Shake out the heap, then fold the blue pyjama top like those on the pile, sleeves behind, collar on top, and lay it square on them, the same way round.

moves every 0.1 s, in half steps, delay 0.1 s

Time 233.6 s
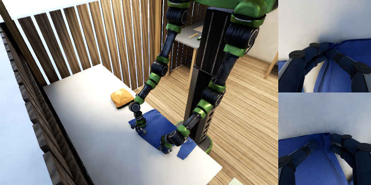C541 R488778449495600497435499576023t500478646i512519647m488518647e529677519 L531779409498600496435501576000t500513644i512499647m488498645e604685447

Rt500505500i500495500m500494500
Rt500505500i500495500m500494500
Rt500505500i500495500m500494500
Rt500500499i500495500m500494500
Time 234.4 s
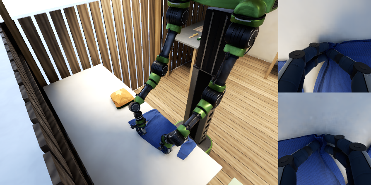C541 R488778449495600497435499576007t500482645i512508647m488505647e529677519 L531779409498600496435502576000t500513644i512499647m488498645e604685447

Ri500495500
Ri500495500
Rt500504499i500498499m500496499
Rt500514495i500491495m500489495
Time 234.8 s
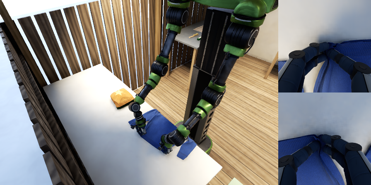C541 R488778449495600497435499576003t500482645i512502647m488502647e529677519 L531779409498600496435501576000t500513644i512499647m488498645e604685447

Rt500522490i500485491m500482490
Rt500523489i500484491m500481490
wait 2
Rm500483490
R500500502500500502500 L502502500
R500496500497500505500 L498496498498500502500
R498490498493502508500 L493490495495502507500
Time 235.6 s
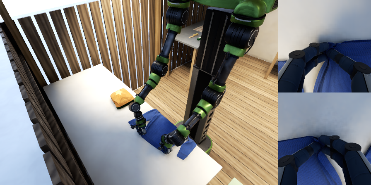C541 R488779450495600498435499576000t500485644i512500645m488499646e529677519 L531779409498600496435501576000t500513644i512499647m488498645e604685447

R495482495488502511500 L486482491492502512500
R492478491485504514500 L481478486489502515500i500519489
R490480490483504516500 L473480481488502519500
R487488486483504518500m500483490 L471488480486504519500
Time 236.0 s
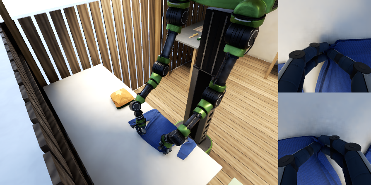C541 R487777448491599493436499577000t500485644i512499645m488499646e532680523 L529777407493600493436501576000t500512644i512499647m488499645e606686448

R485494487484502520500 L467494479484504522500
R480498484484502520500 L464498475484504520500
R479500486484502520500 L462498475482502522500
R476498485484502520500 L462498474482502520500
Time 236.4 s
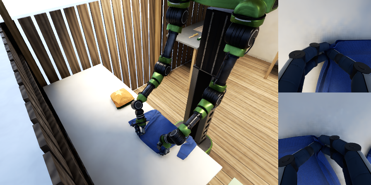C541 R484776446481597485437500578000t500485644i512499645m488499646e536682526 L524776404483597486437500578000t500512644i512499647m488499645e606686448

R474498485484502520500 L460498474482502522500
R475498487485502517500 L460498474484502520500
R475500489485502517500 L460500474484502520500
R476500491487504515500 L464500477485502517500
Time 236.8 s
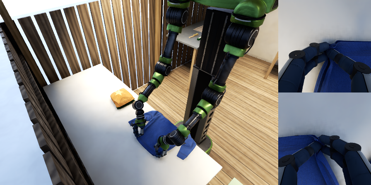C541 R480775443471593477438500578000t500486644i512499645m488499646e537683527 L518775399472593478438500578000t500512644i512499647m488499645e605685447

R478500492490502512500 L471500480489502515500
R485500495494502510500 L479498486492502510500
R491498496 L488498490495500507500
hold
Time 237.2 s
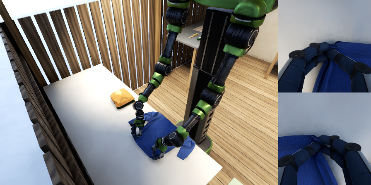C541 R476776442464589472439500579000t500486644i512499645m488499646e536683527 L512776395464589472439500579000t500512644i512499647m488499645e602684445

R500498500
hold
hold
B501500500
B507500500
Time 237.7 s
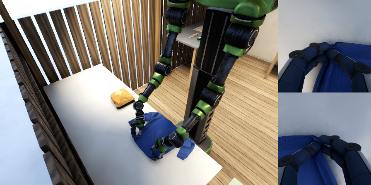C541 R476776441463588472439500579000t500486644i512499645m488499646e536683527 L511776395463588471439500579000t500512644i512499647m488499645e602684445

B518500500
B531500500
B540500500
B542500500
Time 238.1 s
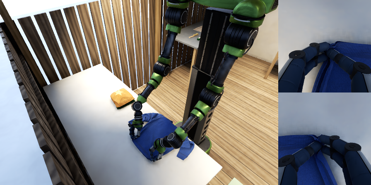C541 R472775438463588471439500579000t500486644i512499645m488499646e531682522 L507775392462588471439500579000t500512644i512499647m488499645e596684440

B536500500
B524500500
B510500500
hold
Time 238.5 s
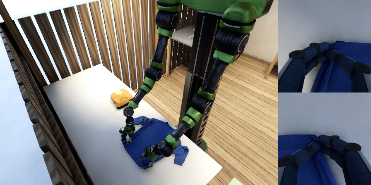C541 R457777427464589472439500579000t500486644i512499645m488499646e519683514 L493777381463589472439500579000t500512644i512499647m488499645e585684432

hold
hold
hold
hold
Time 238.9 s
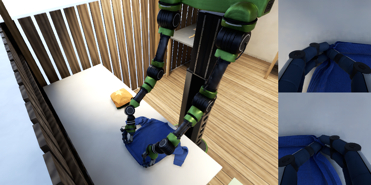C541 R460775429463588471439500579000t500486644i512499645m488499646e520683514 L496775383462588471439500579000t500512644i512499647m488499645e586684432

hold
hold
hold
hold
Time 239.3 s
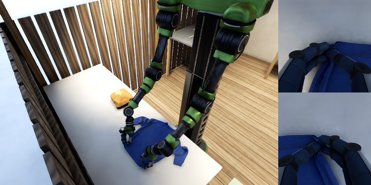C541 R458776428463589472439500579000t500486644i512499645m488499646e519682513 L494776381463588471439500579000t500512644i512499647m488499645e585684432

hold
hold
hold
L500500500
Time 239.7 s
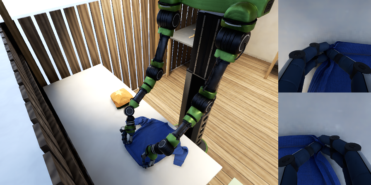C541 R459775429463588472439500579000t500486644i512499645m488499646e519683514 L495775382462588471439500579000t500512644i512499647m488499645e585684432

hold
hold
hold
hold
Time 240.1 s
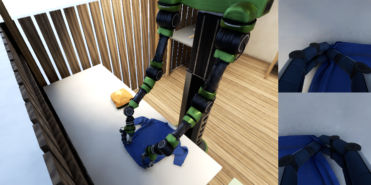C541 R459776428463588472439500579000t500486644i512499645m488499646e519683514 L494776382463588471439500579000t500512644i512499647m488499645e585684432

hold
R502492502 L500492502
R502484502500500498500 L500484502502502500500
R504472501499498496500 L501472504504502499500
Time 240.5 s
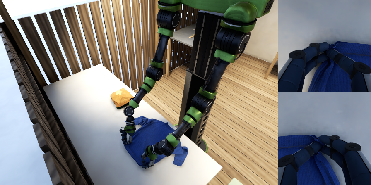C541 R459775428463588472439500579000t500486644i512499645m488499646e519683514 L494776382463588471439500579000t500512644i512499647m488499645e585684432

R506464501499498494500 L501464504506502501500
R510460498497496495500 L499458506506502501500
R511458494496496493500 L498456509508504500500
R514460489496496493500 L496460511508506500500
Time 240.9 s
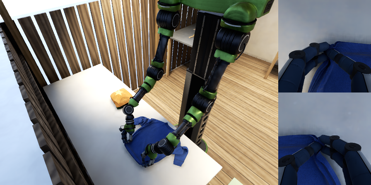C541 R460771428465589471438502579000t500486644i512499645m488499646e521684516 L494771382462589474439498580000t500512644i512499647m488499645e586685433

R515464486496496491500 L495464515511506502500
R522468481494494489500 L489470523513506503500
R527472476491494488500 L484472532515506505500
R531478473489492486500 L480478539515508505500
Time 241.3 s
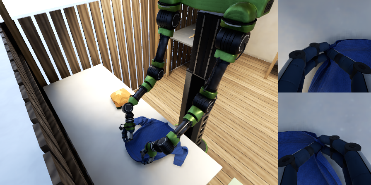C541 R462765426470590468437506577000t500486644i512499645m488499646e522684517 L493765385461590480442493581000t500512644i512499647m488499645e587685433

R533484470489492486500 L480484541516508507500
R533496470487492486500 L478494542516510509500
R531508471485490487500 L479506537517510511500
R529520473483490485500 L479520535517510513500
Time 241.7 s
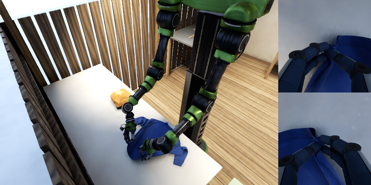C541 R467763421478590462434515574000t500486644i512499645m488499646e521684516 L490763391458590489446485582000t500512644i512499647m488499645e586685433

R524528476483490487500 L482528529517508513500
R517534482486492491500 L488536521513506512500m500515492
R510536490 L493536514506504511500
R505538495494498499500 L495538507
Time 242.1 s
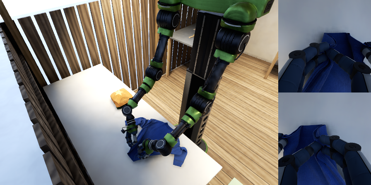C541 R471767417486587453432526569000t500486644i512499645m488499646e518681512 L487767396452588499451474583000t500512644i512499646m488499645e582683430

R502536498495500503500 L497536505499502506500
R502532500 L498532502
R500526502 L500526502498500502500
hold
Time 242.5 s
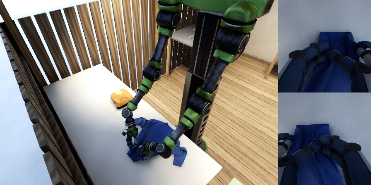C541 R471773416487586450432528567000t500486644i512499645m488499646e513678507 L486773396448586500453471584000t500512644i512499646m488499645e578680426

hold
hold
R502498502 L502498502498500500500
L502498502
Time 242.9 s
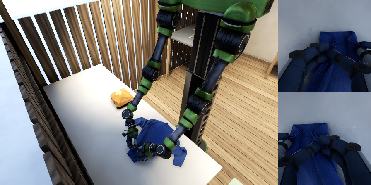C541 R471775416486586450431528567000t500486644i512499645m488499646e512677505 L486775396448586500453472584000t500512644i512499646m488499645e576679425

hold
hold
R497496507503502503500 L505496497498498498500
R492492512505504505500 L508494490495496495500
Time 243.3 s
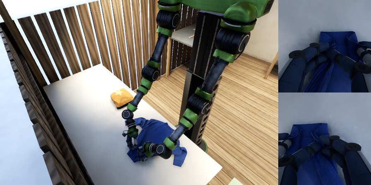C541 R471775416486586450431528567000t500486644i512499645m488499646e511677505 L486775396448585499453472584000t500512644i512499646m488499645e576679425

R486490521510506508500 L514490481490494492500
R479488527513508512500 L521488473486492491500
R475490534517510513500 L526488468483490487500
R469492537517512515500 L529492463481488486500
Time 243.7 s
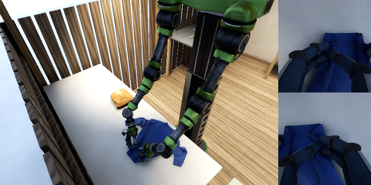C541 R468774418481587455432521571000t500486644i512499645m488499646e515679508 L488774393452587493449478584000t500512644i512499646m488499645e579681427

R465496538517512515500 L528498459481488486500
R466504540517512515500 L528504457481488486500
R467508536517510513500 L526510460483490487500
R471514535515510511500 L525514464485490489500
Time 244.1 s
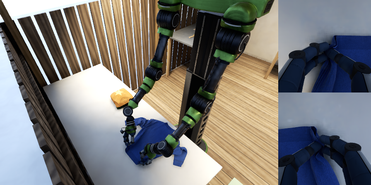C541 R463774424472589465436509576000t500486644i512499645m488499646e518682512 L492774386459589482443491582000t500512644i512499646m488499645e583683430

R477514527512508510500 L520512469488492490500
R482512522510506508500 L516512478490494494500
R489508515 L511506485
hold
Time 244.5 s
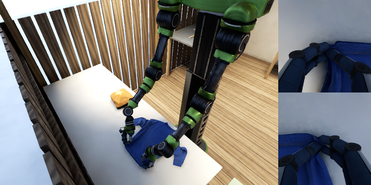C541 R459776429466590472439501579000t500486644i512499645m488499646e518682513 L495776381464590474440499580000t500512644i512499646m488499645e583683430

hold
hold
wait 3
R503496503
hold
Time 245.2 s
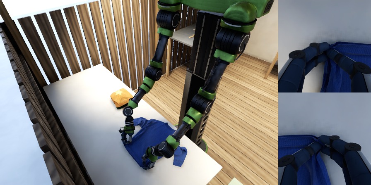C541 R458777429465590473439500579000t500486644i512499645m488499646e517682513 L496777380465590474439500580000t500512644i512499646m488499645e583683430

hold
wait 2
Rt500518491i500490494m500487492 Lt500482491i500515491m500512493
Rt500507497i500504499m500502498 Lt500495497i500499497m500497498
Rt500493501i500519502m500520501 Lt500511501i500480500m500481501
